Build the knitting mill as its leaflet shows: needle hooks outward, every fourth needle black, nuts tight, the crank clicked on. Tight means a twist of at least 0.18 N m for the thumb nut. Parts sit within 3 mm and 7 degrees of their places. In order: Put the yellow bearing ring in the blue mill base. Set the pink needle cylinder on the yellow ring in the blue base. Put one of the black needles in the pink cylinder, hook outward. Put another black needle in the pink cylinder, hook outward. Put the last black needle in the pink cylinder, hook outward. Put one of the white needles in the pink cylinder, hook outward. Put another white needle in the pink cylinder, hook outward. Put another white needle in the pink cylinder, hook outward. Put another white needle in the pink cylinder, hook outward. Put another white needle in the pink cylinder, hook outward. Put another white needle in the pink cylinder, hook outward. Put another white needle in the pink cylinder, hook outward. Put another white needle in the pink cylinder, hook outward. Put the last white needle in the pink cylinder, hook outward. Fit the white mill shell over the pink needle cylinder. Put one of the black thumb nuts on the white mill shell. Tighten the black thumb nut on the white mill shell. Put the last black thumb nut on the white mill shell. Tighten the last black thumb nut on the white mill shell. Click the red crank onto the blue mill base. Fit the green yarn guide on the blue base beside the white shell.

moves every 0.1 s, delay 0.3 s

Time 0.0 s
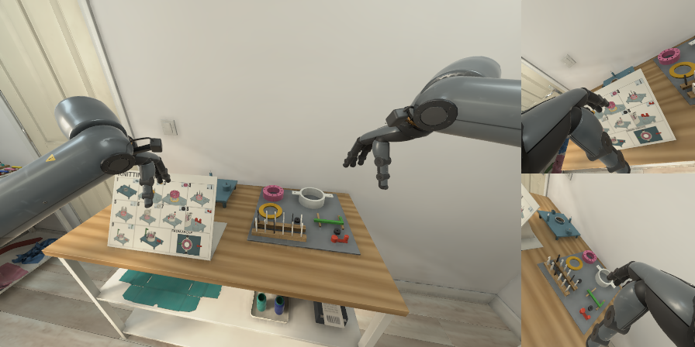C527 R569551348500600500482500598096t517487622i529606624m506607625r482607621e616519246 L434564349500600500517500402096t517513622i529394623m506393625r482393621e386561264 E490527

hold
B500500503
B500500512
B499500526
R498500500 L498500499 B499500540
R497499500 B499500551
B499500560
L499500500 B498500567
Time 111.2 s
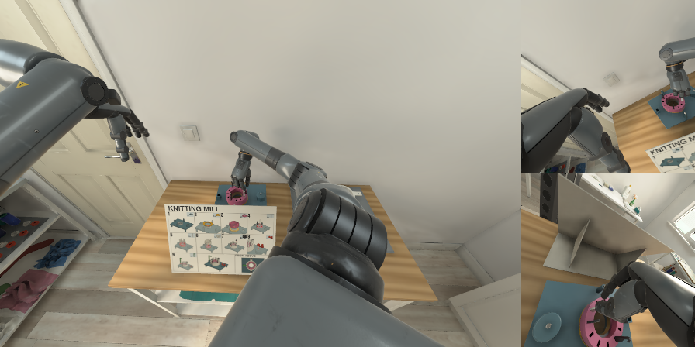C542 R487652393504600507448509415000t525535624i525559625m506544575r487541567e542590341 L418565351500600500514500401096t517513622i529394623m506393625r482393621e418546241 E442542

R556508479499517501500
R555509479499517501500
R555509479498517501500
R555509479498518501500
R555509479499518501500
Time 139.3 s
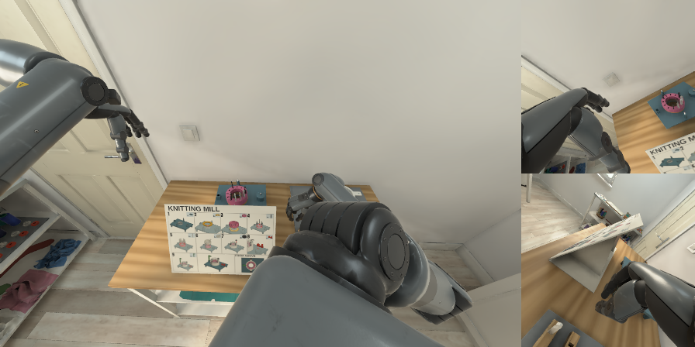C542 R546663354497600501400497502001t524535624i525559624m506544575r487541567e588600272 L418564351500600500514500401096t517513622i529394623m506393625r482393621e417546241 E442542

R522512489
R509508496
hold
R500500500
hold
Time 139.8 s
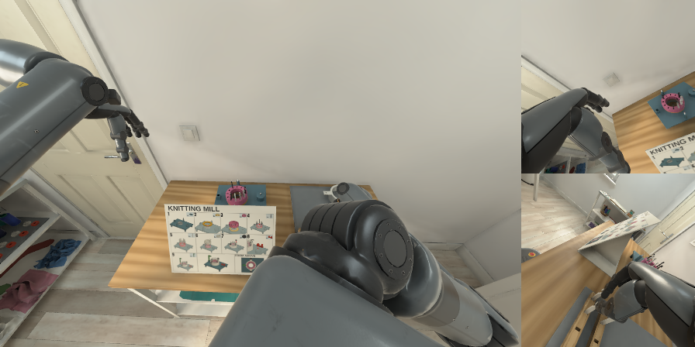C542 R563668346499600501400499503001t524535624i525559624m506544575r487541567e589596264 L418564351500600500514500401096t517513622i529394623m506393625r482393621e417546241 E442542

hold
hold
Rt500496500i500504501
hold
Ri500503500
hold
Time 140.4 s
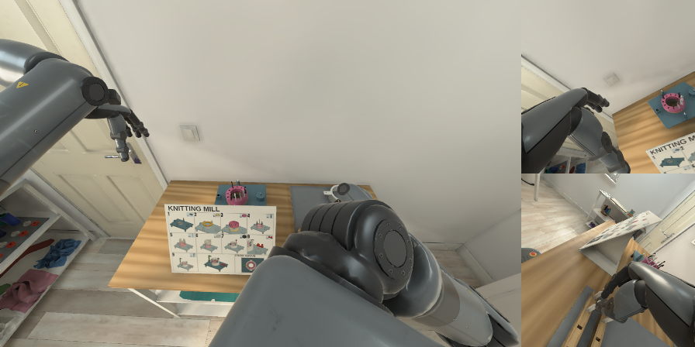C542 R563669346500600500400500503001t524534624i525559624m506544575r487541567e589596264 L418564351500600500514500401096t517513622i529394623m506393625r482393621e417546241 E442542

hold
hold
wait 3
R498505501500502500500
R496511503500503499500
R497513502
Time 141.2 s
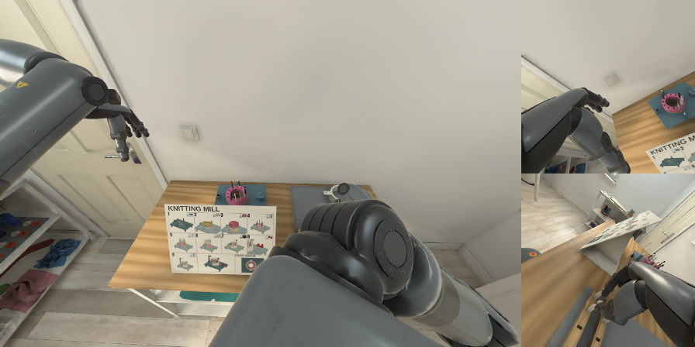C542 R563669346500600500400500503006t524531624i525563624m506544575r487541567e589596264 L418564351500600500514500401096t517513622i529394623m506393625r482393621e417546241 E442542

R499512501
R500508500
hold
hold
hold
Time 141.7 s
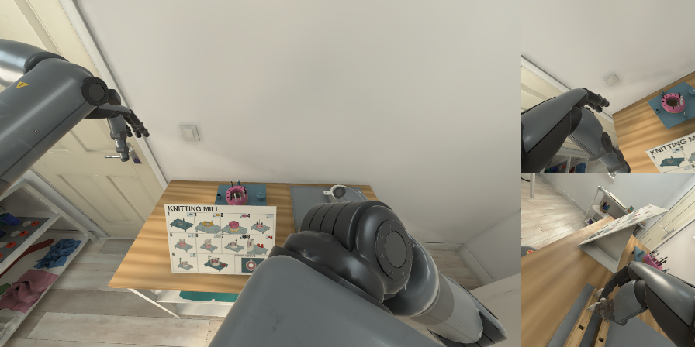C542 R562674347500600500400500505006t524531624i525563624m506544575r487541567e588598265 L418565351500600500514500401096t517513622i529394623m506393625r482393621e417546241 E442542

Rt500506500i500495499
hold
Rt500506500
Rt500505500i499495499
hold
Rt500502499i499495498
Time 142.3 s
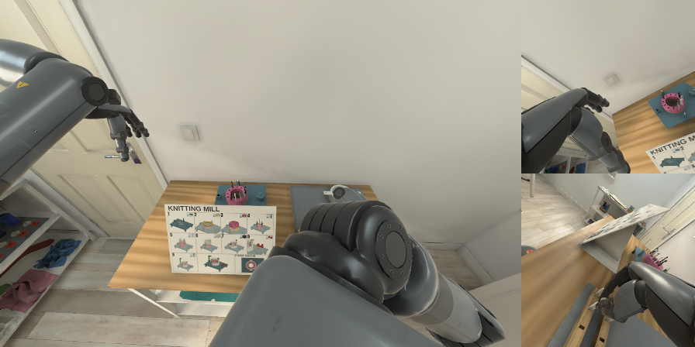C542 R562674347500600500400500505000t524536624i525558624m506544575r487541567e588598265 L418565351500600500514500401096t517513622i529394623m506393625r482393621e417546241 E442542

Ri499494498
Rt500500499
Rt501502499i500494498
Rt501506498
Rt502509498i500494498
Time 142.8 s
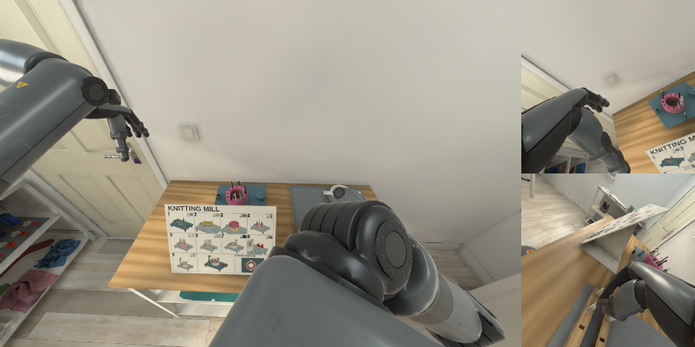C542 R562674347500600500400500505000t524536624i524554623m506544575r487541567e588598266 L418564351500600500514500401096t517513622i529394623m506393625r482393621e417546241 E442542

Rt501510497
R499499500
R500496500
R500492500t500502500i500494498
R500487499t499503500
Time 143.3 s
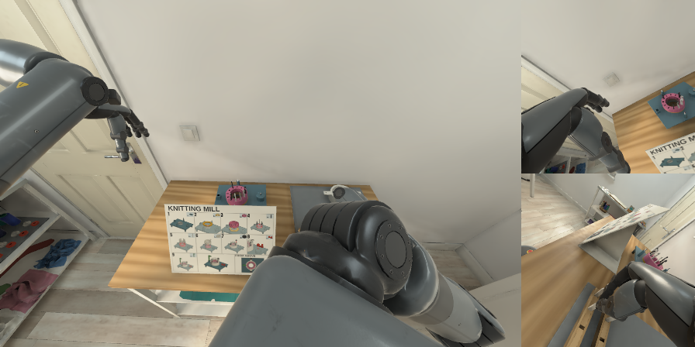C542 R562674347500600500400500505000t525538624i524554623m506544575r487541567e588598266 L418564351500600500514500401096t517513622i529394623m506393625r482393621e417546241 E442542

R500483499t499505499
R500479500t500509498i500494498e498501495
R500477500t501511496e494506494
R499475500e496504495
R496473504499502501500e496505499
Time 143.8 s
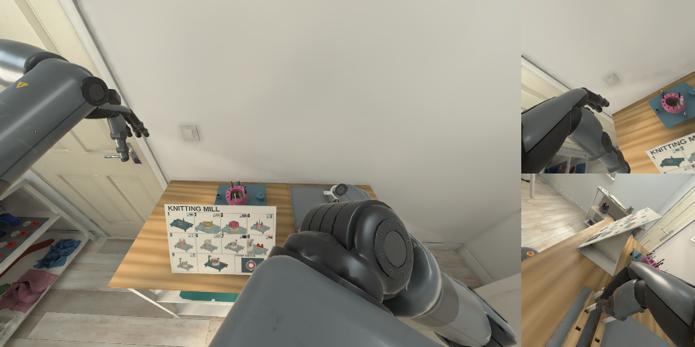C542 R562666347501600501400501505000t524537625i524553623m506544575r487541567e588597264 L418564351500600500514500401096t517513622i529394623m506393625r482393621e417546241 E442542

R485475518499506501500e492512510
R472478533500510500500e492515522
R462481541500512499500e493514529
R457485542500514500500
R452486538501514500500
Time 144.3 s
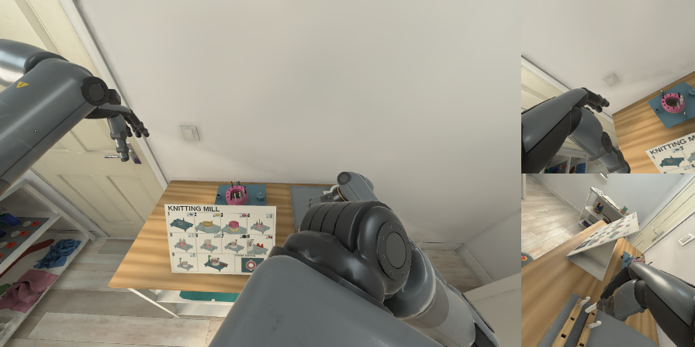C542 R554652356500600500401500516000t524538624i524554624m506544575r487541567e585602267 L418564351500600500514500401096t517513622i529394623m506393625r482393621e417546241 E442542

R449486532501515500500
R446486527501515500500
R444486524501515500500
R443486522501515500500e474516526
R442486520501515500500
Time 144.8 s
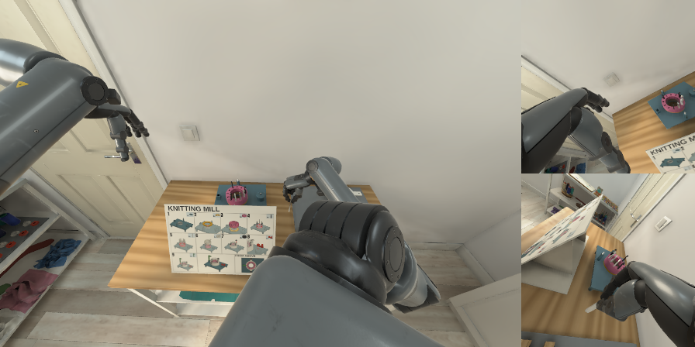C542 R530645373500600500408501539000t524538624i524554624m506544575r487541567e578609283 L418564351500600500514500401096t517513622i529394623m506393625r482393621e417546241 E442542

R441486519501515500500
R442486518501515500500
R442486518501515500500
R442486518500515500500
R442486518500515500500
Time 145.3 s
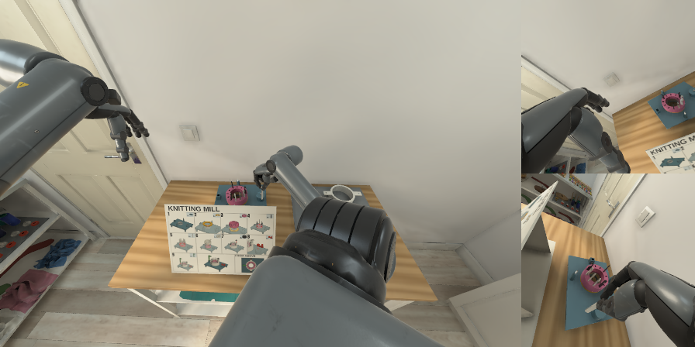C542 R495637385501600500424500565000t524538624i524554624m506544575r487541567e563616299 L418565351500600500514500401096t517513622i529394623m506393625r482393621e417546241 E442542

R443489518501515500500
R449501516501513500500
R459516512501511500500
R476531506
R492539502500502501500
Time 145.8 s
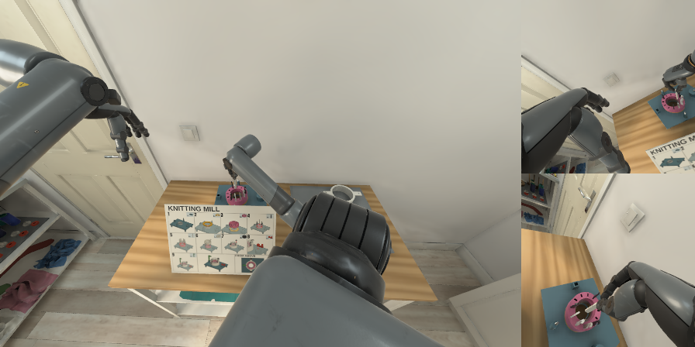C542 R466634395502600500444501583000t524538624i524554624m506544575r487541567e540617315 L418565351500600500514500401096t517513622i529394623m506393625r482393621e418546241 E442542

R501537500
R502529499
R501516499501500500500
R500506499
hold
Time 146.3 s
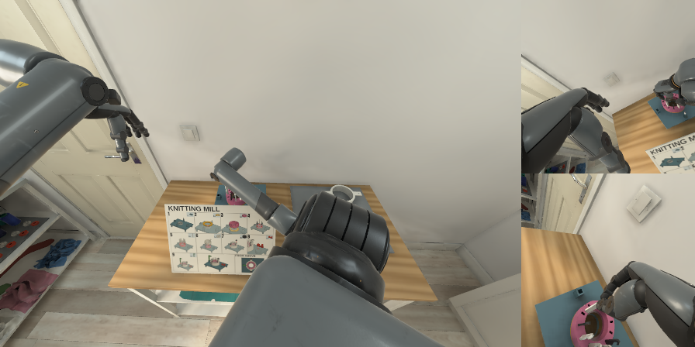C542 R461649396501600500447500585000t524538624i524554624m506544575r487541567e534619312 L418564351500600500514500401096t517513622i529394623m506393625r482393621e417546241 E442542

hold
hold
hold
hold
hold
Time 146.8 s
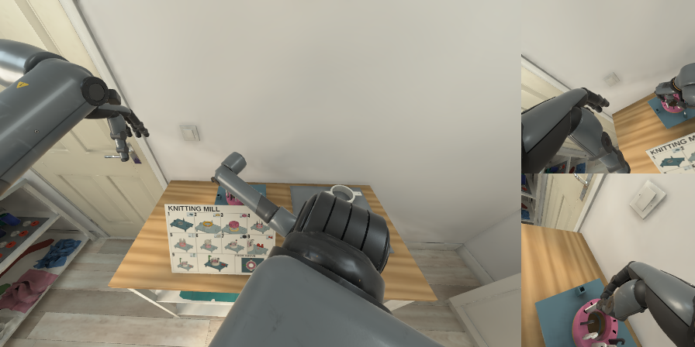C542 R462651396501600501447500585000t524538624i524554624m506544575r487541567e535620311 L418565351500600500514500401096t517513622i529394623m506393625r482393621e417546241 E442542

hold
Re511494509
R500499500e523486518
Re527481523
Re526478524
Re524475524
Re521472523
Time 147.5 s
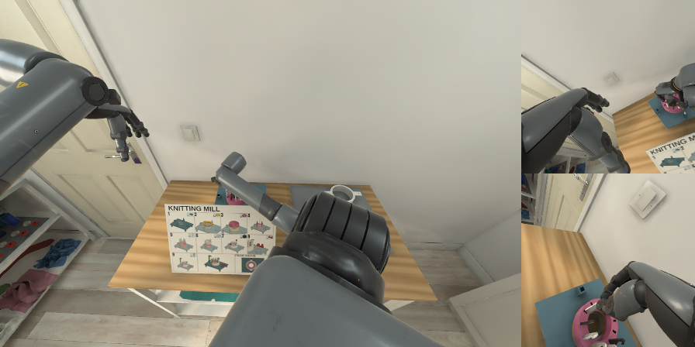C542 R462651396501600501447500585000t524538624i524554624m506544575r487541567e543615318 L418565351500600500514500401096t517513622i529394623m506393625r482393621e417546241 E442542

Re518471522
R499499500e515469522
Re512468522
Re509469519
hold
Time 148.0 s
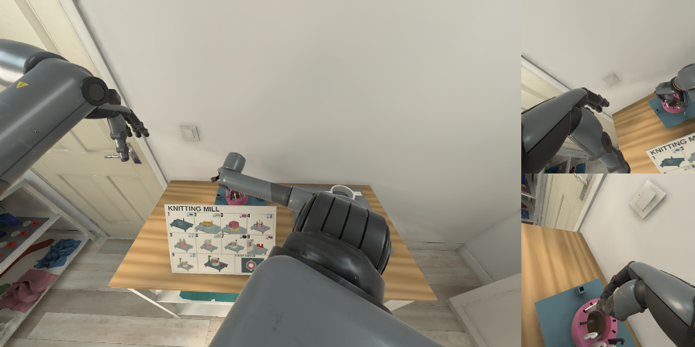C542 R462651396502600501447500585000t524538624i524554624m506544575r487541567e553600330 L418565351500600500514500401096t517513622i529394623m506393625r482393621e417546241 E442542

hold
hold
R501500500
R501500500
R500500500500501500500
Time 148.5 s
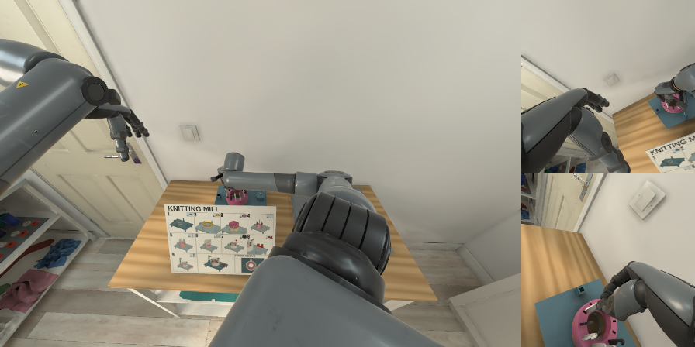C542 R462651396501600501447500585000t524538624i524554624m506544575r487541567e555592335 L418564351500600500514500401096t517513622i529394623m506393625r482393621e417546241 E442542

R500500500501503501500
R501501499501504501500
R501503499500503500500
R500503500
R500503500
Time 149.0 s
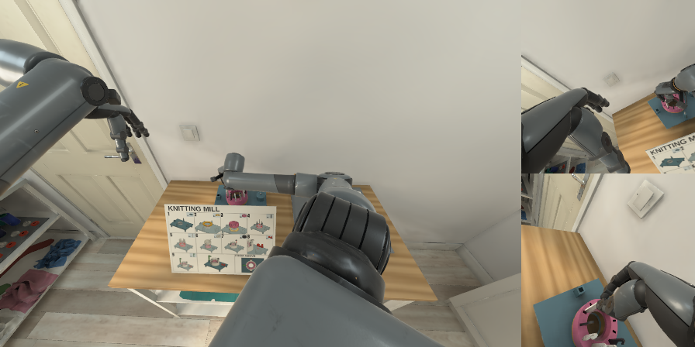C542 R462651396500600501450499587000t524538624i524554624m506544575r487541567e555593334 L418565351500600500514500401096t517513622i529394623m506393625r482393621e417546241 E442542

hold
R500502499
hold
R500501500
R500502500
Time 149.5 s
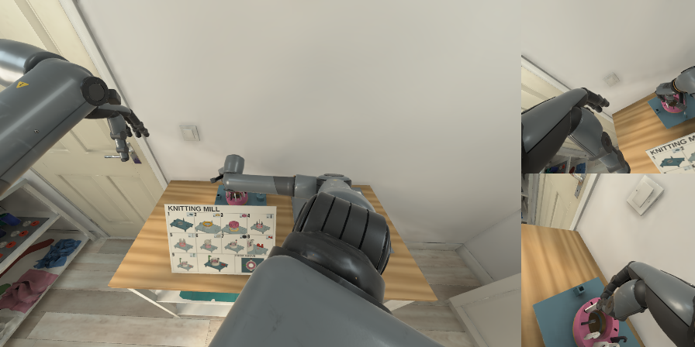C542 R462653395501600501451499587000t524538624i524554624m506544575r487541567e555594334 L418564351500600500514500401096t517513622i529394623m506393625r482393621e417546241 E442542

R500504500
R500505500
R500505500
R500505500
R500506499
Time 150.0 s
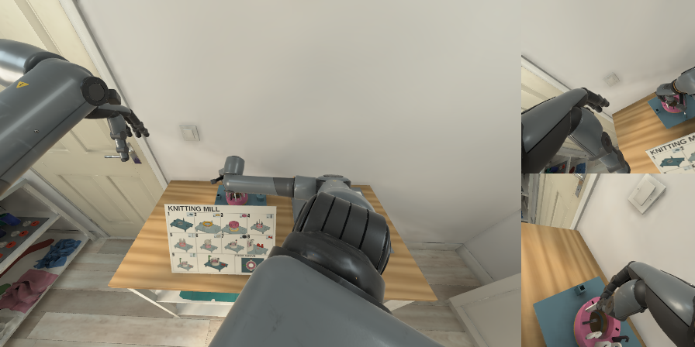C542 R462655396501600501451500587000t524538624i524554624m506544575r487541567e554595334 L418564351500600500514500401096t517513622i529394623m506393625r482393621e417546241 E442542

R500506499
R500506500
R500505500
R500505500e500499501
R500506500
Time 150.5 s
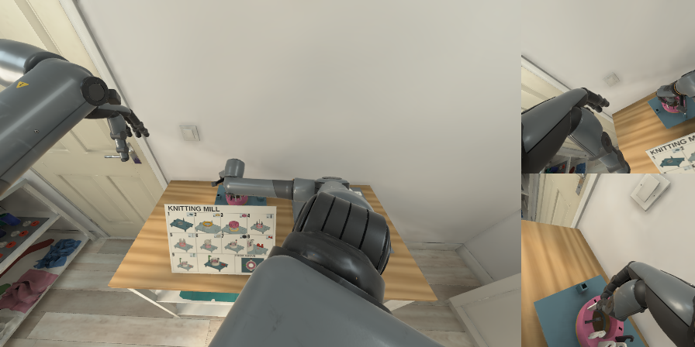C542 R462658396501600501451499587000t524538624i524554624m506544575r487541567e554596333 L418564351500600500514500401096t517513622i529394623m506393625r482393621e417546241 E442542

R500505500
R500505499
R500504499
hold
hold
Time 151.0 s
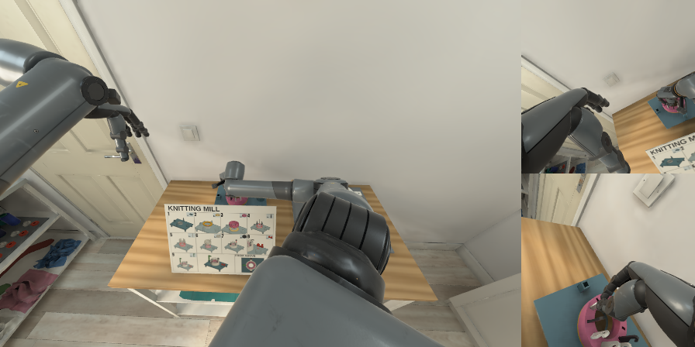C542 R462660396501600501451499587000t524538624i524554624m506544575r487541567e553596333 L418564351500600500514500401096t517513622i529394623m506393625r482393621e417546241 E442542

R500500500
hold
Rt501495500i500503500
Rt502496499
hold
Rt501498500i500503500
Rt499500501i500503501
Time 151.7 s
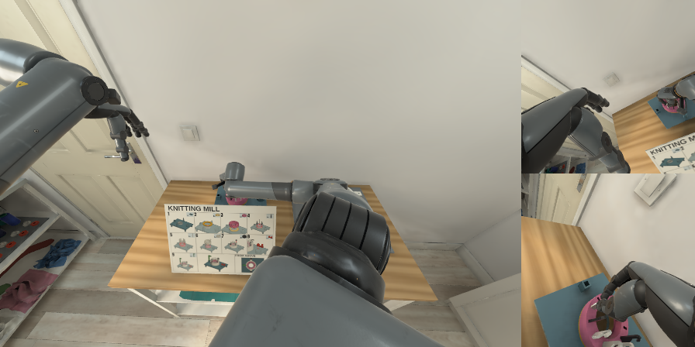C542 R462661396501600501451499587000t525535623i524556624m506544575r487541567e553597333 L418564351500600500514500401096t517513622i529394623m506393625r482393621e417546241 E442542

Ri500502501
hold
hold
hold
hold
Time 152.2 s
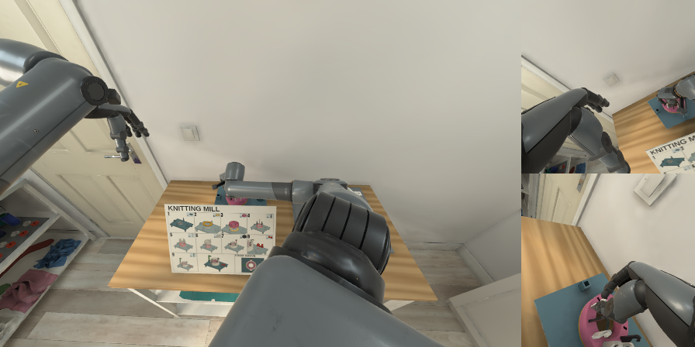C542 R462661396501600501451499587001t525534624i525559625m506544575r487541567e553597333 L418564351500600500514500401096t517513622i529394623m506393625r482393621e417546241 E442542

hold
hold
hold
hold
R500494500
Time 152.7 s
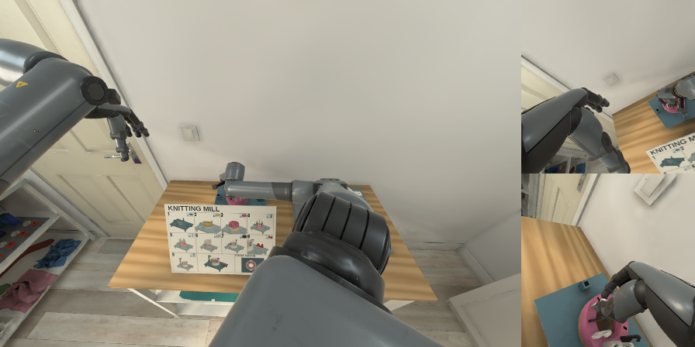C542 R462661396501600501451499587001t525534624i525559625m506544575r487541567e553597333 L418564351500600500514500401096t517513622i529394623m506393625r482393621e417546241 E442542

R500487500
R500482500
R501481499
R507483498500498500500
R514487496500496500500
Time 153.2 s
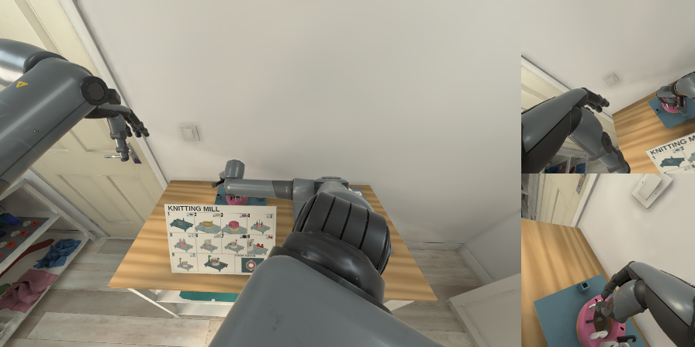C542 R462655396501600501451499587001t525534624i525559625m506544575r487541567e554595334 L418564351500600500514500401096t517513622i529394623m506393625r482393621e417546241 E442542

R524493494500493500500
R532499492500491500500
R529501492500491500500
R520502494500494500500
R510501497500497500500
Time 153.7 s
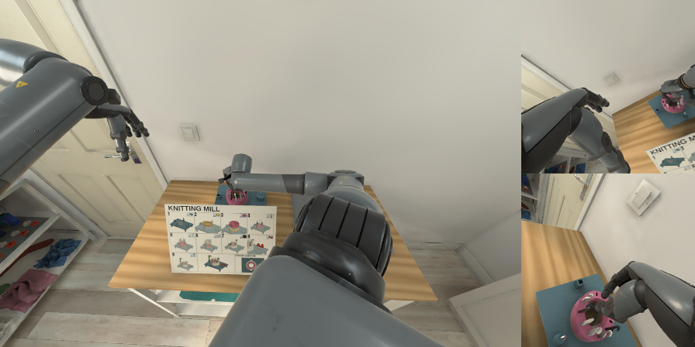C542 R472651393500600501443499582001t525534624i525559625m506544575r487541567e565587332 L418564351500600500514500401096t517513622i529394623m506393625r482393621e418546241 E442542

hold
R499500500
hold
hold
Re499512494
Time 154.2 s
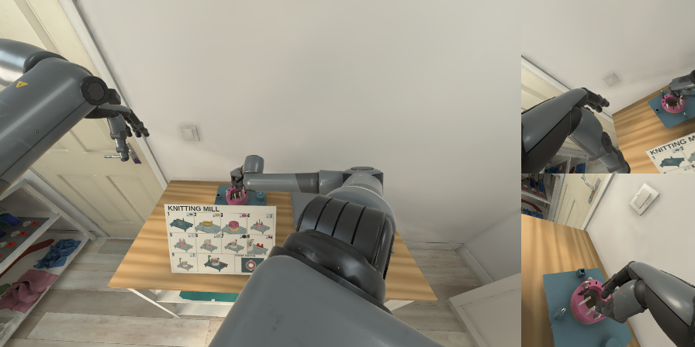C542 R477652392500600501438499579001t525534624i525559625m506544575r487541567e571584330 L418564351500600500514500401096t517513622i529394623m506393625r482393621e418546241 E442542

Re496528485
Re493537479
Re489538477
Re485537476
Re481535476
